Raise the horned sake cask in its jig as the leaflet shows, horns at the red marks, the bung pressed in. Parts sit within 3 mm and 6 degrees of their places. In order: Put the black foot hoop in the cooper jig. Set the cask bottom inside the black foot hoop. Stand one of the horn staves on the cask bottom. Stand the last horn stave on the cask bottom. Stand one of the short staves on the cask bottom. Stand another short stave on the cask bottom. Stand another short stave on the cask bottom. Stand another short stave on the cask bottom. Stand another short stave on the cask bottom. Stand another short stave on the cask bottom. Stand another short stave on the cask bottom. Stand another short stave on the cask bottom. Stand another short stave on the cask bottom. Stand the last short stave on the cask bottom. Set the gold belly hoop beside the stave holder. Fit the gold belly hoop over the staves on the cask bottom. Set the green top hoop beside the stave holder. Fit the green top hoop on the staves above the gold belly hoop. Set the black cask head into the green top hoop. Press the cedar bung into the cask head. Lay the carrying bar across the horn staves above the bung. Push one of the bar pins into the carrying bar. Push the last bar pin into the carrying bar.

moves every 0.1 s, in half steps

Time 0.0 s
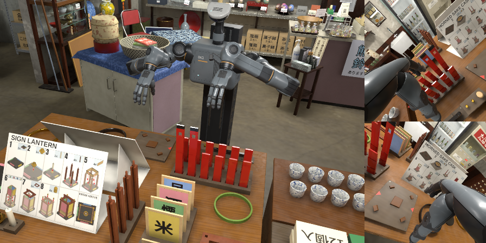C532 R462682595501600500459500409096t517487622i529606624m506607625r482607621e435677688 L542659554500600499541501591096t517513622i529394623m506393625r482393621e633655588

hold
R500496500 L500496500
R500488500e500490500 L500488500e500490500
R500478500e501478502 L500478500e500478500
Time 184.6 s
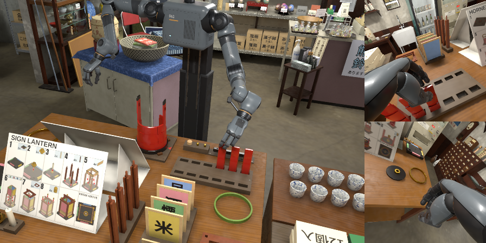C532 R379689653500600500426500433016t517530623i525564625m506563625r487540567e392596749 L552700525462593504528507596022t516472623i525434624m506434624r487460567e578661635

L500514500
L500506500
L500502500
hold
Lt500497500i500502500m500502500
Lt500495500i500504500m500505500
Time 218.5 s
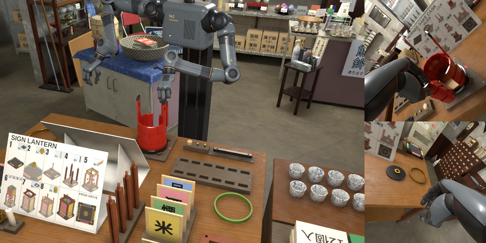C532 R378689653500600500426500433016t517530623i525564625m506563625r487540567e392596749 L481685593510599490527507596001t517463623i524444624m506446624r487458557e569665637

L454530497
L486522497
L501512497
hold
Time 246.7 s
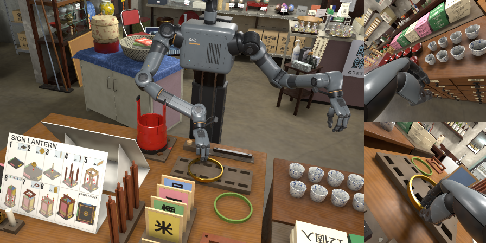C532 R534731538501599486510486401000t516538622i524555624m506554624r486543557e456669619 L682688547500600500469500595016t517470623i525437625m506437625r487460566e642672647

R500500500500500500500
hold
R500500500
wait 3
Rt504524490i499485494m500488494
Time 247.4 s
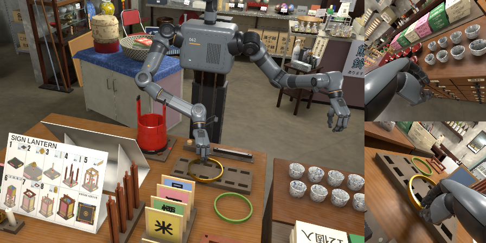C532 R534731538501599486510486401001t517537622i524555624m506554624r486543557e456669619 L682688547500600500469500595016t517470623i525437625m506437625r487460566e642672647

Rt501509497i500495498m500496498
Rt500499500i500501500m500501500
Rt500499500i500501500m500501500
Rt500498500i500502500m500502500
Rt500498500i500502500m500502500
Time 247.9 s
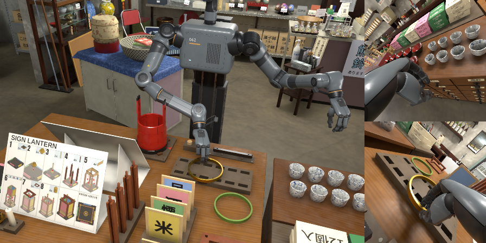C532 R534731538501599486510486402005t516535623i524557625m506557624r486543557e456669619 L682688547500600500469500595016t517470623i525437625m506437625r487460566e642672647

Rt500495500i501507500m500506500r500499502
Rt500494500m500506500r500499505
Rt500496500m500505500r500499505
Rt500498501r500499505
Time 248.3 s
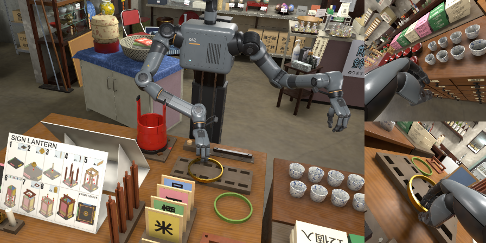C532 R534731538501599486510486402017t516530623i525563625m506563624r487542561e456669619 L682688547500600500469500595016t517470623i525437625m506437625r487460566e642672647

Rr500499505
Rr500499504
Rr500499503
hold
Rr500500501
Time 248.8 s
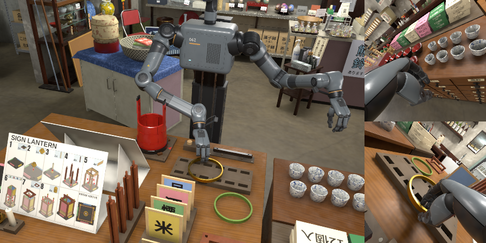C532 R534731538501599486510486402018t516529624i525564625m506564624r487540566e456669619 L682688547500600500469500595016t517470623i525437625m506437625r487460566e642672647

R500498500
R500484500
R500466500
R498460501
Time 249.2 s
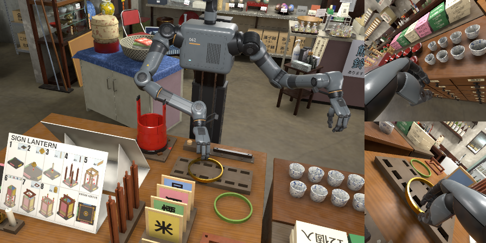C532 R534726538502599486510486402018t516529624i525564625m506564624r487540567e455669619 L682688547500600500469500595016t517470623i525437625m506437625r487460566e642672647

R498462501
R498476501
R500492500
hold
hold
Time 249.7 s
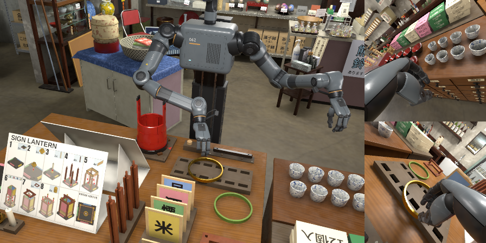C532 R534722538502599486510486402018t516529624i525564625m506564624r487540567e454667619 L682688547500600500469500595016t517470623i525437625m506437625r487460566e642672647

hold
Lt500504501i501494502m500503497
Lt499517502i502480503m500514486
Lt499532501i503467501m500520468
Lt500534499i503466497m500513460
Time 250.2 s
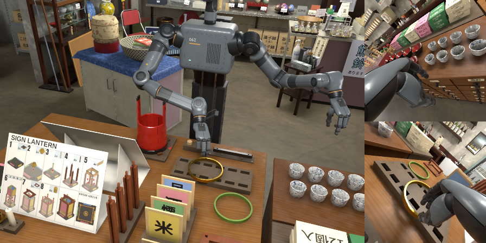C532 R534722538502599486510486402018t516529624i525564625m506564624r487540567e454667619 L682688547500600500469500595042t516491626i527411627m506455602r487460566e642672647

Lt500528496i502477496m500506469
Lt501516496
Lm500501494
Lm500500495
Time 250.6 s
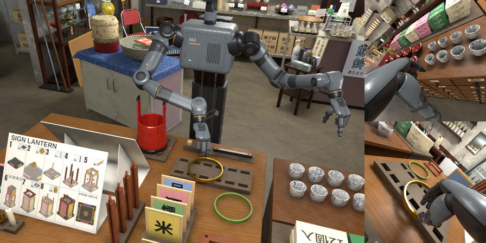C532 R534722538502599486510486402018t516529624i525564625m506564624r487540567e454667619 L682688547500600500469500595070t517513622i529395624m506457578r487460566e642672647

Lt500501500
Ri500502500
Rt500492501i501511502m500493495
Rt500477502i502526502m500483479
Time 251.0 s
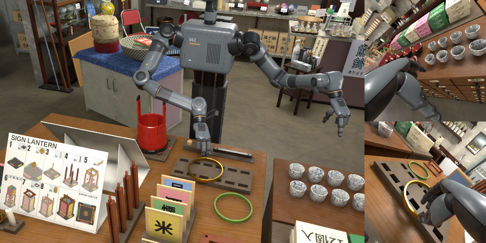C532 R534722538502599486510486402023t516525624i526570626m506560621r487540567e454667619 L682688547500600500469500595071t517513622i529395624m506457575r487460566e642672647

Rt500466500i503535500m500480463
Rt501467497i503529497m500488460
Rt501478496i502517497m500496475
Ri501507498m500499489
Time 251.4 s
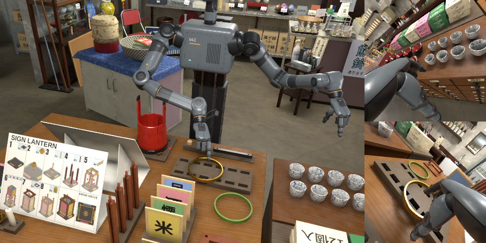C532 R534722538502599486510486402067t517490623i529604624m506543579r487540567e454667619 L682688547500600500469500595071t517513622i529395624m506457575r487460566e642672647

Rm500500495
Rm500501496
R496496498500504497500t500504501i500495501 L492500499t500495501i499509501
R485486497504512492500t500510502i499489501 L477500493500502503500t500490502i499514501
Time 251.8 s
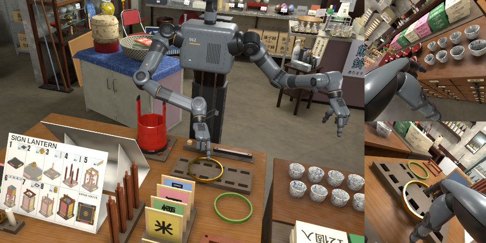C532 R533722538503599486507486401066t517490623i528600625m506544575r487540567e454667619 L680688547500600500470500595065t517510623i528400625m506457575r487460566e642672647

R472476494505524483500t500510501i499489500e485500510 L448498482500506503500t500489502i499514501
R461470490503538472500t499512500i499492499e483508521 L414496471499510506500t500487501i499512500
R456468489504550463500t499511500i499492499e488520533 L389496466499512508500t500488500i499512500
R457470491505556458500t500512500i499489500e495528539 L379496463499512511500t500490500i499511500
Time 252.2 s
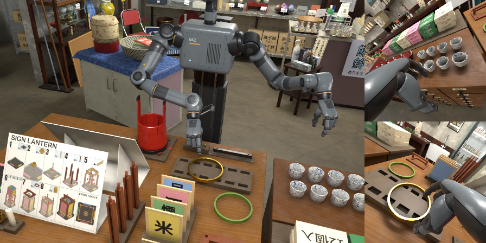C532 R526715536521597486474492404045t516504624i527588625m506544575r487540567e451669623 L661687541495600500477499597042t517495624i527417625m506457575r487460566e640674645

R456476489504556456500t500513500i499488500e500528538 L378496461500514513500t500490500i500505500
R453480486503554459500t501504500i500497500e502526534 L377498460501518514500t500490500i500505500
R456486483504546466500t501514499i499487499m500500498r500500498e504520528 L377500460501520514500t500496500i500506499
R463494486501534476500t500501500i500496500m500500501r500500501e505514519 L377502457502520516500t500503500i500502500
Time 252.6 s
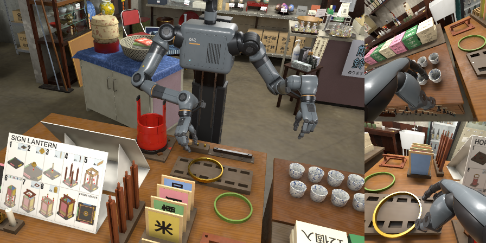C532 R517711533541588477441507420027t517516623i526576625m506544574r487540566e451675631 L633687532485599502490497599029t517487624i526425625m506457575r487460566e637677638

R474500490500520487500t500501500m500500501r500500501 L377506457504522518500t500499500i500501500
R489502496499508496500t499499500r500500501 L378512459503522520500
R499500498499502498500 L378516459505524522500
Rt500501500 L378520459505526522500t500496499i500504499
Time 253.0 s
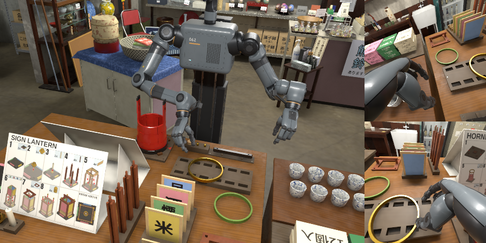C532 R515711532543586474436509424027t517516623i526576625m506544575r487540567e451676633 L606690523472595509508493599029t517486624i526424625m506457575r487460566e633680626

L379526460506524521500t500486498i499514497m500500498r500499498
L381532462506524521500t499498500i500499500m500499500r500500501
L382540461505524519500r500500501
L385548461504520518500t500506501m500500501
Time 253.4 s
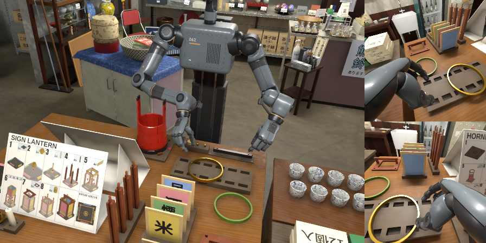C532 R515711532543586474436509424027t517516624i526576625m506544575r487540567e451676633 L580697515461590520528490596024t516482624i526425625m506456575r487460567e625681613

L389554463504516515500
L394560466503512510500
L413556474501508507500
L441542483
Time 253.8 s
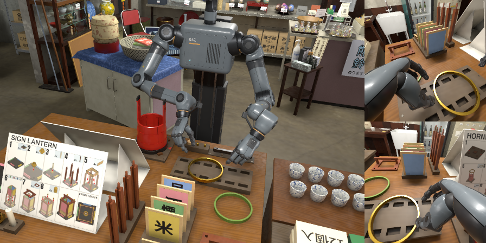C532 R514711532543586474436509424027t517516624i526576625m506544575r487540567e451676633 L559709509457586526537490592027t517483624i526424625m506456575r487460567e614683604

L467526490
hold
hold
hold
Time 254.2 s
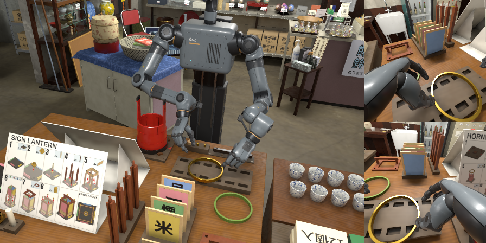C532 R515711532543586474436509424027t517516624i526576625m506544575r487540567e451676633 L556711508457587525536491593027t517483624i526424625m506456575r487460567e611683603

hold
L500500500
hold
R500510500e500510497 L500510500e494512499
R500526500e500526497 L500526500e494528499
R500540500e502538499 L500540500e497540500
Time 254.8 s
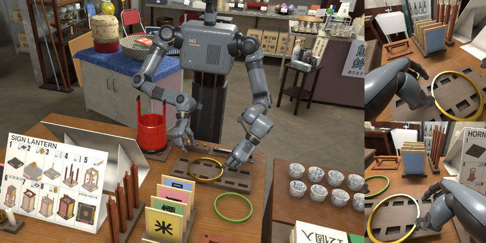C532 R515714532543586474436509424027t517516624i526576625m506544575r487540567e451678633 L556714508457587525536491593027t517483624i526424625m506456575r487460567e611686603

R500544500e500542500 L500544500e500542500
R500540500e502542499 L500540500e500542500
R500528500e500532497 L500526500e502532499
L498510501
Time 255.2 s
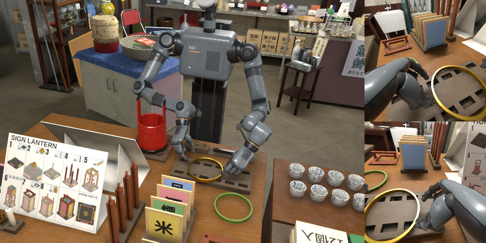C532 R515722532543586474436509424027t517516624i526576625m506544575r487540567e451687633 L556722508457587525536491593027t517483624i526424625m506456575r487460567e611695603

hold
hold
hold
hold
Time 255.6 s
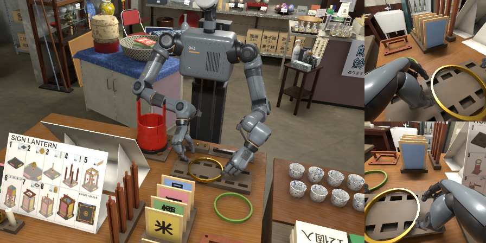C532 R515722532543586474436509424027t517516624i526576625m506544575r487540567e451687633 L556722508457587525536491593027t517483624i526424625m506456575r487460567e611695603

R500506500 L499512498
R501514502 L496522498
R501524502 L494530499
R500532500 L496532498
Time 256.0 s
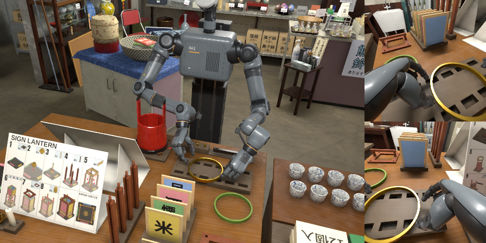C532 R515726532543586474436509424027t517516624i526576625m506544575r487540567e452688633 L555727507457587525536491593027t517483624i526424625m506456575r487460567e610695603

R502532499 L499524498
R502526499 L500514500
R500516500
R498510501
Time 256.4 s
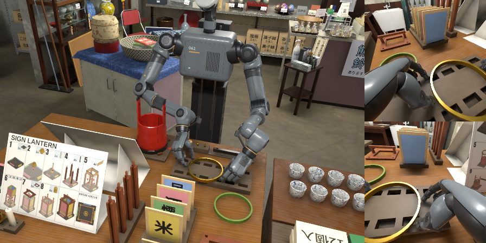C532 R515731532543586474436509424027t517516624i526576625m506544575r487540567e453689634 L555730507457587525536491593027t517483624i526424625m506456575r487460567e609695604

hold
L500500500
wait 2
R503500498 L497500502
R508500497 L494500505
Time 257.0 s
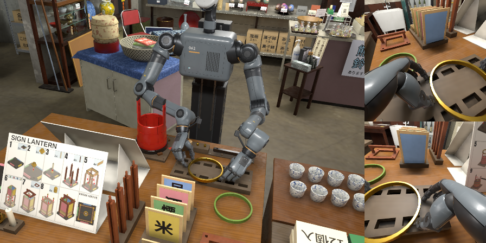C532 R515731531543586474436509424027t517516624i526576625m506544575r487540567e453689634 L554730508457587525536491593027t517483624i526424625m506456575r487460567e609695604

R511498494 L491500507
R512498493 L488500507
R514500492 L486500508
R515500493 L485502510
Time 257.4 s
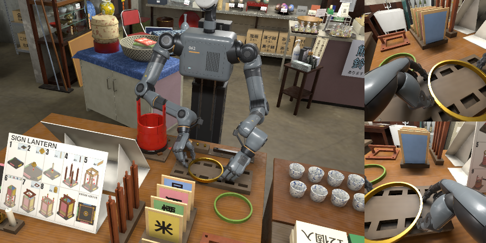C532 R516731530543587474436509424028t514515623i526577625m506544575r487540567e455689633 L554730508457587524535491593028t516483624i526422625m506456575r487460567e609696605

L483502508i500502500
Rt504502500 Li500504500
Rt504504500i500497500m500500499
Rt503508499i499493499m500500498r500500498 Lt502498500i500502500
Rm500500497r500500497 Lt502493499i499506499m500500499r500500499
Rt503507500m500500497 Lt502492499i499507499m500500497r500500497
Rm500500497r500500497 L486502508
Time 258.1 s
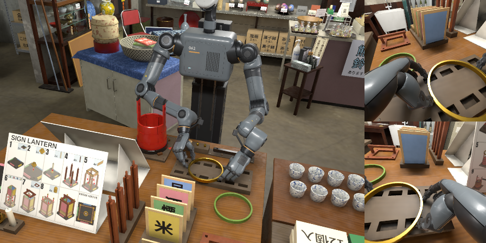C532 R516731530542587474435509424027t513517623i526577625m506544572r487540564e455689632 L553730508457587524534491593026t514481623i526421625m506456573r487460565e609696605

R513496497m500500497r500500497 L486500508m500500497r500500497
R513488497m500500497e503490495 L486492508m500500497r500500497e497492500
R513476497m500500497r500501497e505478496 L486480508m500500497e496478498
R513464497t504504500i500495500m500500497e505466496 L486468508r500499498e496466498
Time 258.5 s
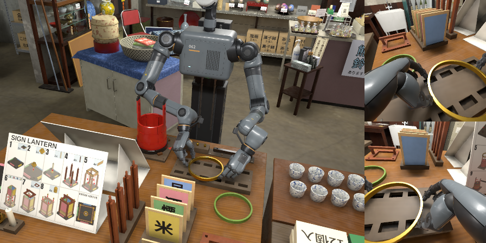C532 R516728530542587474435509424026t513517623i526577625m506544568r487541561e455687632 L554726508457587524534491593025t514480623i526421625m506456569r487460562e609694605

R514456499t504503500i500496500m500500499e505460496 L486460508e496460498
R513448497t504502500i500497500r500500501e503456495 L486452508m500500499r500499499e496458498
R513444497t504501500i500498500m500500502e503456495 L485450507e498458497
R513450497m500500503r500500502e503458495 L485456507m500500499r500500499e498458497
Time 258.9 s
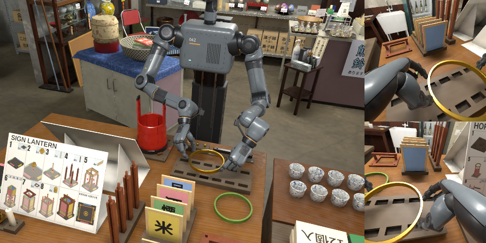C532 R516718530542587474435509424026t513518623i526577625m506544568r487541561e455678632 L554716508457587524534491594025t514480623i526421625m506456568r487459561e609685605

R513456497r500500502e505460496 L485460507m500500499e496460498
R513456497m500500502r500500502e505460496 L486460508r500500499e496460498
R513454497e505460496 L486460508m500500499e497460500
R513456497m500500501e505458496 L486462508e497460500
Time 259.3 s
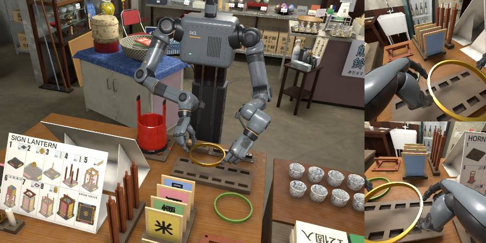C532 R516708530542587474435509424026t513518623i526577625m506544571r487541563e455669632 L554707508457587524534491593025t514480623i526421625m506456567r487459560e609676605

R513456497e505458496 L486462508e496460498
R512456496e505458496 L485460507e496460498
R512458496e505460496 L485462507e496460498
R513458497e505460496 L486462508e497460500
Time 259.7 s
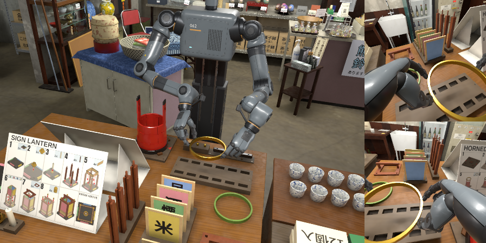C532 R516700530542587474435509424026t513517623i526577625m506544571r487541563e455660632 L554698508457587524534491593025t514480623i526421625m506456567r487459560e609667605

R513456497e505458496 L486462508e497460500
R513456497e505458496 L486462508e494460499
R512456499e505458496 L486460508e494460499
R512456499e505458496 L485458507e497458500
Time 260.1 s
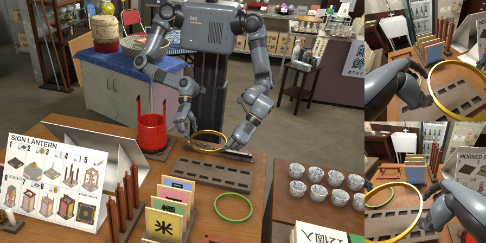C532 R516691530542587474435509424026t513517623i526577625m506544571r487541563e455651632 L554689508457587524534491593025t514480623i526421625m506456567r487459560e609658605

R513454497e505458496 L485458507e499458498
R513456497e506458495 L486460508e497460500
R513460497e505458496 L486466508m500499499r500499499e496460501
R513470497e506462498 L486476508e494462502
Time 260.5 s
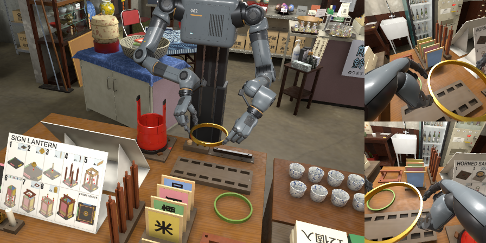C532 R516682530542587474435509424026t514517623i526577625m506544571r487541563e455642632 L554681508457587524534491593025t514480623i526421625m506456567r487458559e609649605

R512484496e508478497 L486488508e496478501
hold
hold
hold
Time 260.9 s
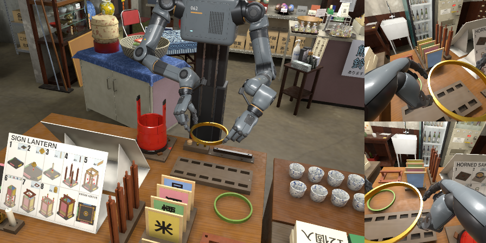C532 R516682530542587474435509424027t513517623i526577625m506544571r487541563e455639632 L554680508457587524534491594025t514480623i527421625m506455566r487458559e609646605

hold
hold
R509490495 L481494505
R504482489 L476488499
R492470481 L465478492
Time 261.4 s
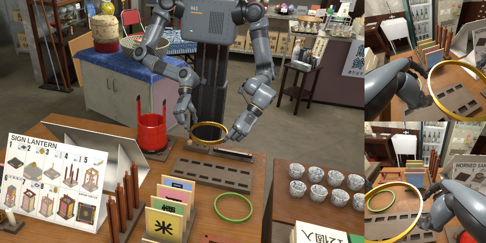C532 R516680529542587474435509424027t514517623i526577625m506544571r487541563e455639632 L553678507457587524534491593025t514480623i526421625m506455566r487458559e608646604

R480460475 L455466485m500500499r500500499
R467450475500496497500 L440454486501502502500
R455444479499494498500 L430448492501500502500
R444442491499492498500e453470502 L421446506501500502500
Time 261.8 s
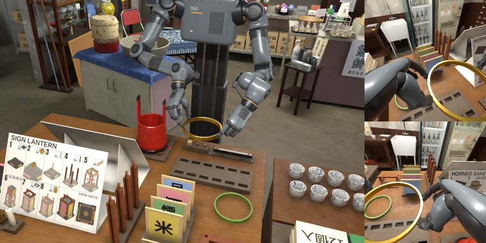C532 R507671525542587475436509424027t514517623i526578625m506544571r487541563e450635631 L544669503457587524533491594025t514480623i526421625m506455565r487458558e604644598

R438446503499490498500i500497499m500500499e446468512 L416450523501498502500
R437454517499488498500t503502500i500496499e445472528 L416458539501496502500
R437462530500488497500r500500499e444474539 L417466553501494502500t503497500i499506500
R437468537500486497500t503505500i499493500m500500498r500500498e443472547 L420472563501492502500r500500501
